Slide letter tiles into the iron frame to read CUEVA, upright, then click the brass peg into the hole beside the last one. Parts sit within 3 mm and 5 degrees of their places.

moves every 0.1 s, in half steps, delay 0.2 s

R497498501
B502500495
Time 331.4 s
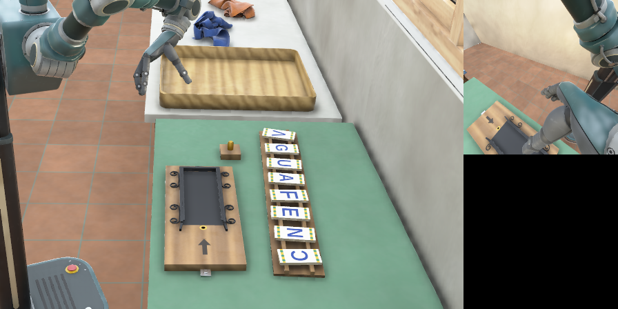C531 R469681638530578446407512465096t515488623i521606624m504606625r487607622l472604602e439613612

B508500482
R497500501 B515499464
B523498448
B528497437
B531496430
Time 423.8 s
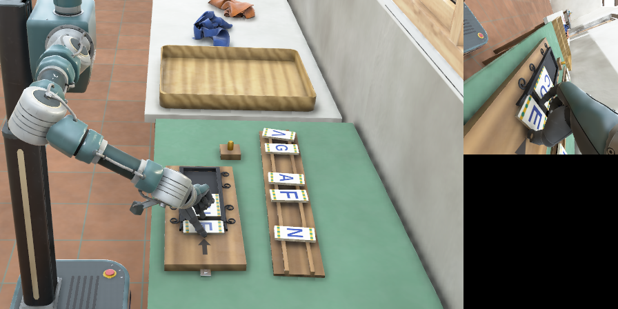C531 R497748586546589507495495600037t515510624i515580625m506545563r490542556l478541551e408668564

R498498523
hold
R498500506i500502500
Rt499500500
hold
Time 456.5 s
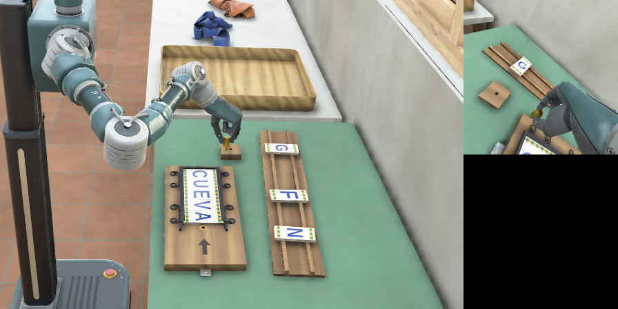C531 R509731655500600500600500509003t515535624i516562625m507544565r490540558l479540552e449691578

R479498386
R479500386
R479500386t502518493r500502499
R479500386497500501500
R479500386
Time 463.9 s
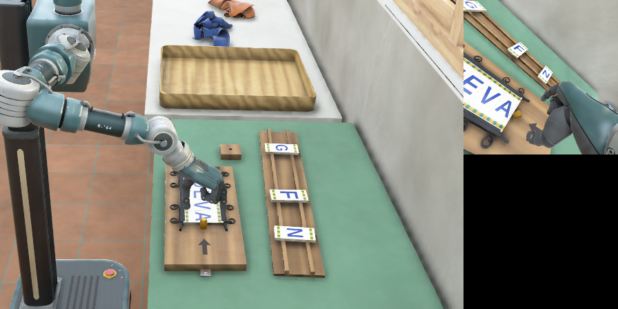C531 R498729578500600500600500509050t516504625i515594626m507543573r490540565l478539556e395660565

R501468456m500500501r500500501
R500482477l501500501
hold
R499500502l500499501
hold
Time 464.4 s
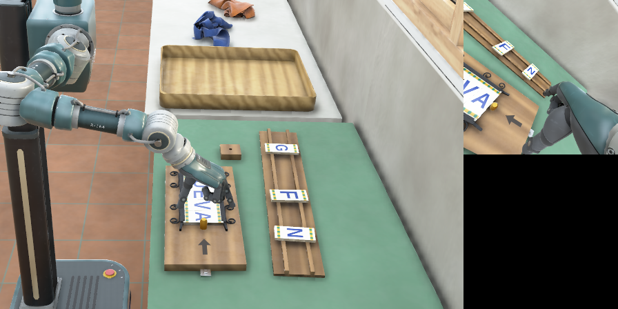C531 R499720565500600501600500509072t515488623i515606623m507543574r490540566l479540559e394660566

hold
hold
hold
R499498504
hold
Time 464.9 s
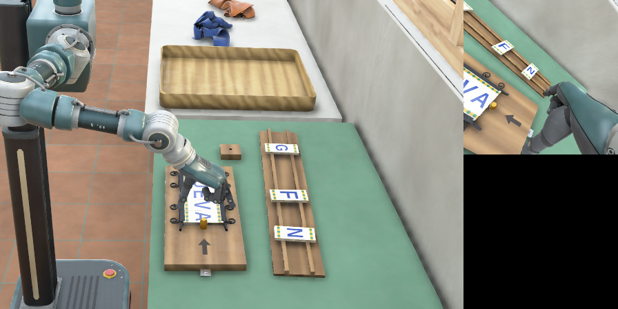C531 R499720564500600500600500509072t515488623i515606623m507543574r490540566l479539560e394660566

hold
hold
hold
hold
hold
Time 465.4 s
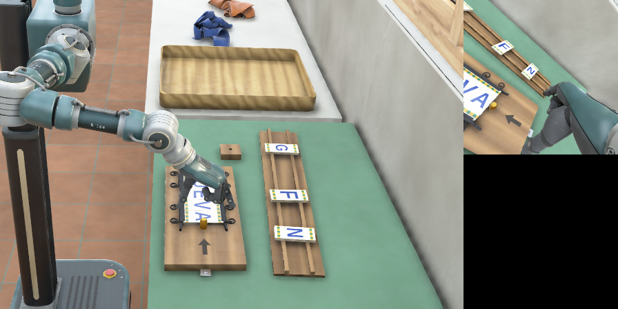C531 R499720564500600500600500509072t515488623i515606623m507543574r490540566l479539560e394660566

done
